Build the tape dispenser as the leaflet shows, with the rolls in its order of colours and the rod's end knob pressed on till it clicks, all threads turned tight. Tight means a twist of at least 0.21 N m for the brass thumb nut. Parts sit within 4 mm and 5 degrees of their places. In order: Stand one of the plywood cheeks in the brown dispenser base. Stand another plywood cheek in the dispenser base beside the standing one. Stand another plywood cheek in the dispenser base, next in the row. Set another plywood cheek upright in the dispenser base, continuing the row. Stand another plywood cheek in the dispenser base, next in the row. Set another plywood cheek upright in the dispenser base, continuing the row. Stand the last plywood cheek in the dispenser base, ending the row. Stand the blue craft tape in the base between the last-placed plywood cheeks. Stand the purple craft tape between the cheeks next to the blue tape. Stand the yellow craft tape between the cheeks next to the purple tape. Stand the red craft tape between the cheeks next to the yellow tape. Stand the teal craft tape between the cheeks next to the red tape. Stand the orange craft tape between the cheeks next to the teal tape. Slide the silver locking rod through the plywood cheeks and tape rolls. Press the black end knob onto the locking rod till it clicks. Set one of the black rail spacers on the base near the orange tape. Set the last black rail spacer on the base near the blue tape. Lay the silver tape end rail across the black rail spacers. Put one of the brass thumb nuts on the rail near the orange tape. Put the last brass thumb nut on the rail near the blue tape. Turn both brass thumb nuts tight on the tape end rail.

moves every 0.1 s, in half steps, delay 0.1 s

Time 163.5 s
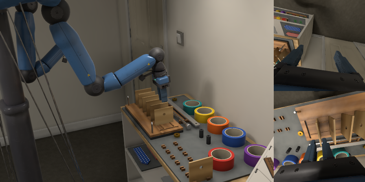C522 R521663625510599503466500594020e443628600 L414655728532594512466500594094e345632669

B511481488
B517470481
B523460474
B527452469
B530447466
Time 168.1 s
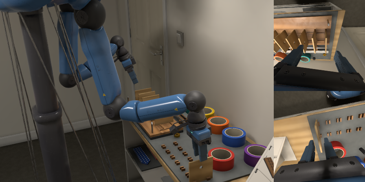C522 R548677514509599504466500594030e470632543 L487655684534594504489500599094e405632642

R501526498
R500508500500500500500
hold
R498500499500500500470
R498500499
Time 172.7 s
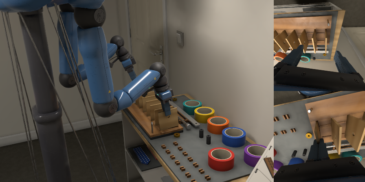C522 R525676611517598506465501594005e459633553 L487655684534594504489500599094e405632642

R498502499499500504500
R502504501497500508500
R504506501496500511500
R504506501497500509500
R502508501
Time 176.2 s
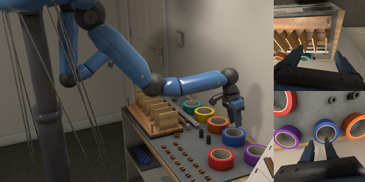C522 R598677574517598506466500594032e509615558 L487655684534594504489500599094e405632642

R512528496
R503508499
hold
R497500501501500498500
hold
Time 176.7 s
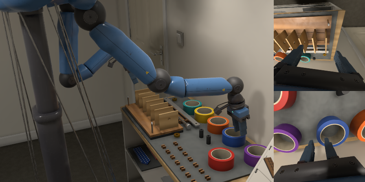C522 R602684572518598506466500594032e513612558 L487655684534594504489500599094e405632642

hold
R500522500
R500544500
R499550502
R501544503
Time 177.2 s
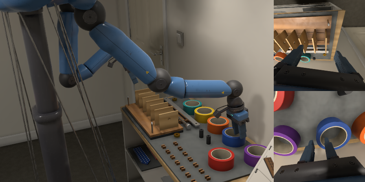C522 R602689573519598507466500594032e514611558 L487655684534594504489500599094e405632642

R500526500
R500506500
hold
R498500499500500500468
hold
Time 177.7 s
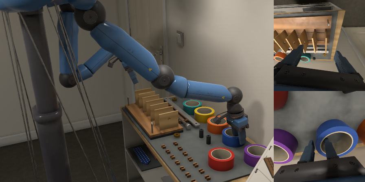C522 R602695573519598507466500594032e517608558 L487655684534594504489500599094e405632642

hold
hold
hold
hold
R500494500 L501498498500500500472
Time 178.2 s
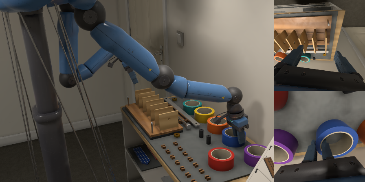C522 R602695573519598507466500594018e517608558 L487655684534594504489500599094e405632642

R499472502 L512494485494498500500
R494446504502500501500 L524488468486496497500
R475438516508500503500 L539480450478494496500
R451442529517500506500 L552474434472494494500
R427452542524500509500 L557470425468492495500
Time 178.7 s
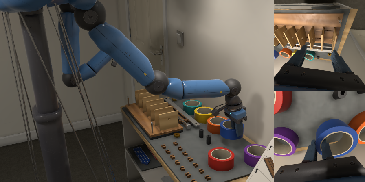C522 R596683576517598512466494594018e508616557 L495651673537593491485515598066e410633646

R413458552530500511500 L558468423466492494500
R405462557534500512500 L560466422466492494500
R404460559536500513500 L562468423466492494500
R404460559535500515500 L562466423464492493500
R405460557533500514500 L561466424465490491500
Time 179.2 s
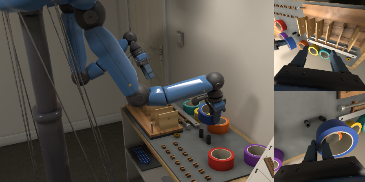C522 R571672591507591541469463588018e489627555 L512642652542584466479545587066e421633651

R405460557534498512500 L561466424467490492500
R405458557534498512500 L560468424466492494500
R407458556534500512500 L558474427470494494500
R413460552534500512500 L555486435476494496500
R432468541526500511500 L544506450484496496500
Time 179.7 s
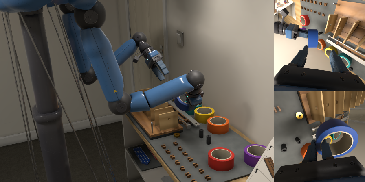C522 R549662604499577563473439574018e474631553 L526635634549571450476567571066e428633652

R456478529516500508500 L531520467492498497500
R477490515509500503500 L516514485
L505504498
hold
R500498500502500501500
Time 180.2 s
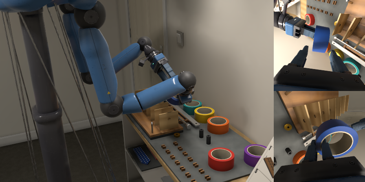C522 R540658609495570571476430567018e466632552 L532638628550568447476570567066e430632652

L498500499
hold
hold
hold
L508510490
L517520483
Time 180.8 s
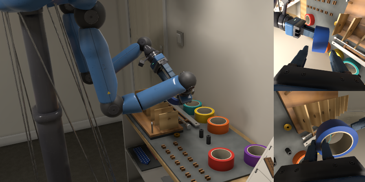C522 R540658609495570572476430567018e466632552 L532638627551568447476570567066e430632652

L520524480498498499500
L515520482
L508512490
hold
L498498499
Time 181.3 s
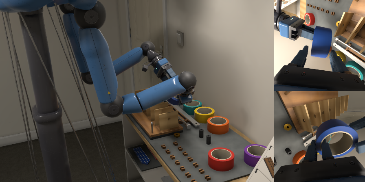C522 R540658609495570572476430567018e466632552 L536644623551567446476571566066e431632651

L498498499500500500460
L500500500499500502460
L500500500500500500460
L500500500500500500460
L498498499500500500460
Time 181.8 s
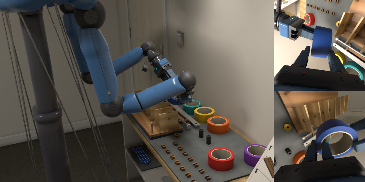C522 R540658609495570572476430567018e466632552 L536643623551567446475571566048e431632651

L498498499500500500490
R500500500500500500514 L498498499500500500490
L500500500500500500490
hold
hold
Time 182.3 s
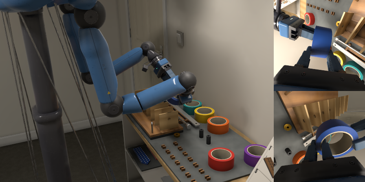C522 R540658609495570572476430567022e466632552 L536644623551568447475571566048e431632651

R499496496
R504482482
R511468470 L498498499502500501500
R514464461495500496500 L494498498510500502500
R517470459490502492500 L491498495518498502500
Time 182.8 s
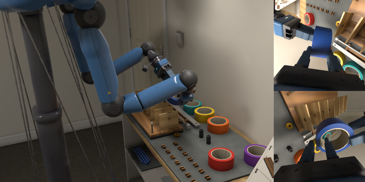C522 R542654605496570571476430567032e468632551 L536644623550569448475569567048e432632651

R518486462483504488500 L488498493526498503500
R517502466476504483500 L486500493534498506500
R513508469473504482500 L484500492536498507500
R513508469473506482500 L483498494534498506500
R516508468473506482500 L485498495534498506500
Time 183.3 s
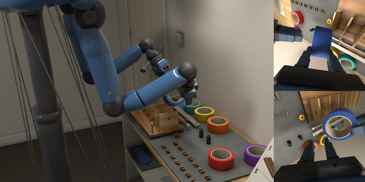C522 R547652595509582556470448580032e467632551 L532644621548583471471546584048e434632648

R515508469473504482500 L485496495536498507500
R512506472476504483500 L483496494537498505500
R509504480483504488500 L484498492535498504500
R504502489 L484500492534498506500
L483504494530498506500
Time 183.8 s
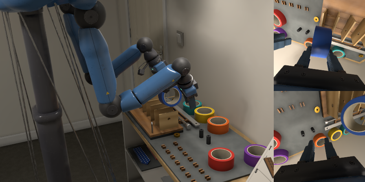C522 R550654588523590538467470590032e465633551 L528643620544590502467514593048e438631643

R500500500 L481516493518498509500
L481526493507500509500
L488520498
R499500502498500499500
hold
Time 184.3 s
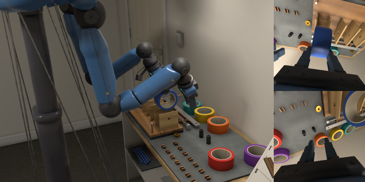C522 R550654588523590538467470590032e465633551 L524648619538591514466500594048e438631642

hold
hold
hold
L501498498
R498498499
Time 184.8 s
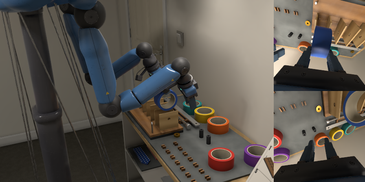C522 R550654588523590537467471590032e465633551 L524648619538591513466500594048e438631642

hold
hold
R500500500
hold
L501506498499498502500
L503520499498498506500
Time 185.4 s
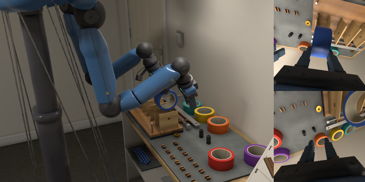C522 R550654588523590537467471590032e465633551 L524648618538592513466500594048e438631642

L504536501497500508500
L503554503496500511500
L502578505499500515500
L503592503503500516490
L505594498503500514490
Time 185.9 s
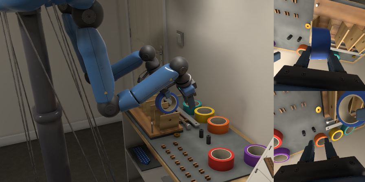C522 R549653589524590537467471590032e464632551 L524657620532594510464502593051e438630642

L508582490501502509490
L509570482500502506490
L511556470499504504460
L514542461496504501460
L517526453494504498460
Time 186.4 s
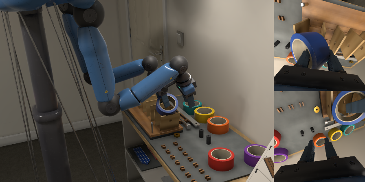C522 R549653591523590536467472590032e465633552 L523669625527595513463498593048e436631644

L517514453494504498460
hold
L514506467496504499490
L508498477496502499490
L499498496498500499490
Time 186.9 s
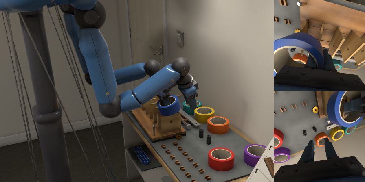C522 R551654586523590537468471590032e465633551 L526671617527596511465499594024e437631642

L497498503496500499490
L496500505498500499472
hold
hold
hold
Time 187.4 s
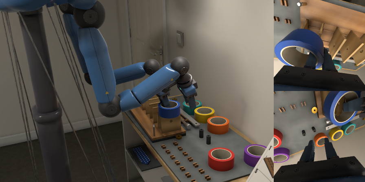C522 R550654588523590537467471590032e465633551 L525671619528596510465500594021e437631643

L501500496500500500500
L500490500501500498500
L497470501501500496500
L497452501502500494500
L496440501503500492500
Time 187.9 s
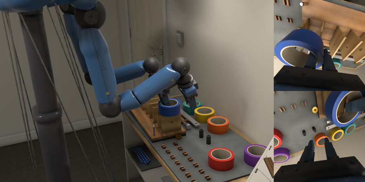C522 R550654588523590537467471590032e465633551 L525665618530595511465500594020e437631643

L496434499503500491500
L499434497503500491500
L499440497503500492500
L498448499503500492500
L497462501
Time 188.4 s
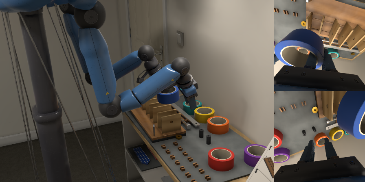C522 R550654588523590537467471590032e465633551 L524650618537592513465500594020e438631642

L497482501501500498500
hold
hold
hold
hold
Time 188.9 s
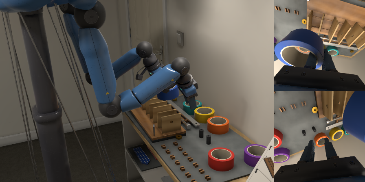C522 R550654588523590537467471590032e465633551 L524647618538591514465500594020e438631641

hold
hold
hold
L504506501492502499500
R501496498 L511512500482502496500
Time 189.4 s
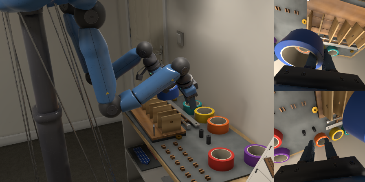C522 R550654588523590537467471590032e465633551 L524647618538591513466501594020e438631641

R500476487 L517516500474502495500
R501454479502500501500 L520520499469504493500
R495444485509500503500 L520522499467504492500
R486446497518500509500 L520522499467504492500
R481456512526500511500 L520520499466504494500
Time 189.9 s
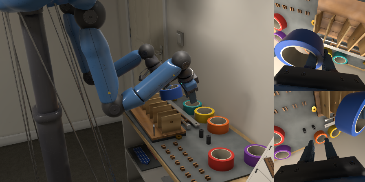C522 R549643585520588544469464588032e469632551 L530653618544589485470530590020e433632647

R476466525531500513534 L520518499466504494500
R472474530532500516500 L520518499467504492500
R471476532532500516500 L520518499467504492500
R477480534529500513500 L519518500467504492500
R480490537526500511500 L519518500469502493500
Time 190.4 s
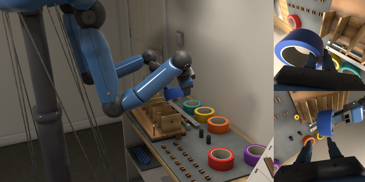C522 R542635593510573567475436573061e467632550 L536659617547576456476559577020e430632650

R488508538516500508500 L515514501474502495500
R495520537509500503500 L511508500480502497500
R500516523 L506502500
L502500501496500499500
hold
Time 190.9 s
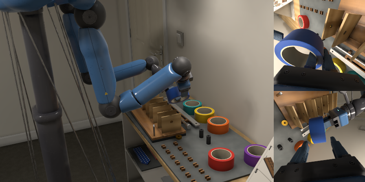C522 R541638600507568573478429567066e465633550 L538661618549568445478570568020e431632651

hold
hold
hold
R497500501
hold
hold
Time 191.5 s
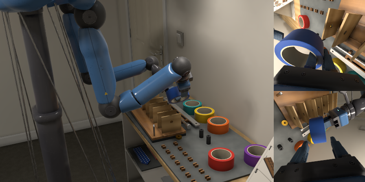C522 R541638600507568573478430567066e464633550 L538661618549567445479571567020e430632651

hold
R500510513
R500522523502500501500
R501526526504500501500
R502522524
R501512515
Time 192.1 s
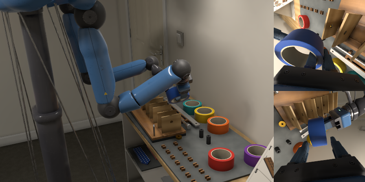C522 R541643605507567574478428566066e463633550 L538661618549567445479571567020e430632651

R501504504
hold
R499498497502500501460
R498498499500500500460
R500500500500500500460
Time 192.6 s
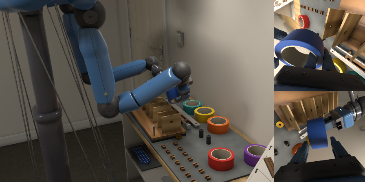C522 R541644606507566575479428566066e463633550 L538661617549567445479571567020e430632651

R499500502500500500460
R500498500500500500460
R500498500500500500490
R500500500500500500490 L498498499500500500512
R500500500500502500490
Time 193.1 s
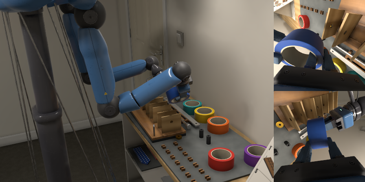C522 R541644606507566574478428566048e463633551 L538661618549567445478571567020e430632651

hold
hold
L499498504
L494482517
R499498497 L488464532
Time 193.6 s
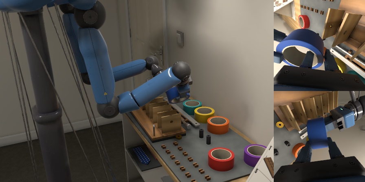C522 R541644606507567574479428566048e463633550 L538659619549567445479571567032e430632651

R497498490493500495500 L485454541502500501500
R495498483484500490500 L483456541506500502500
R494500476477502487500 L484476522512502507500
R494500470471502485500 L485502501520502509500
R494500468469502485500 L485518488528502512500
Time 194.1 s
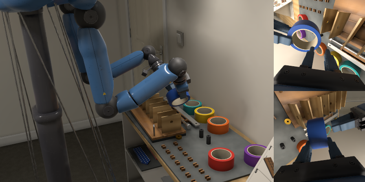C522 R540644602513575564475440576048e461633550 L534651627547572449477565572032e430632652

R495500466469502485500 L485522484531502515497
R493498466469502485500 L483524483531502515500
R493496468470502483500 L483524483531502513500
R494496468472502483500 L483522483531502513500
R494498468471504485500 L482522485531502515500
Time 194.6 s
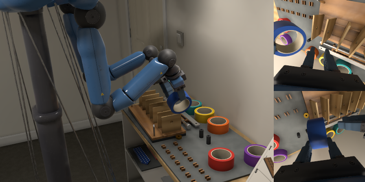C522 R539644592529588537469472591048e456633550 L529658622534591475471536589029e435632648

R493498466469504485500 L482522485531500515500
R493496468469502485500 L483520483531500515500
R495494473475502487500 L483520483531502513500
R497496480483502489500 L486520486529502513500
R497498490491500495500 L488526491520502509500
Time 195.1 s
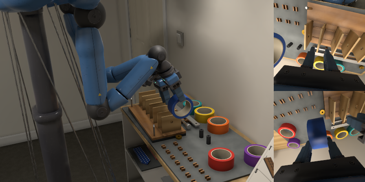C522 R537643584541590514470499595048e452633548 L525664618521598502469504595029e440630643

L493530495509502505500
L496522499
hold
hold
R500498500
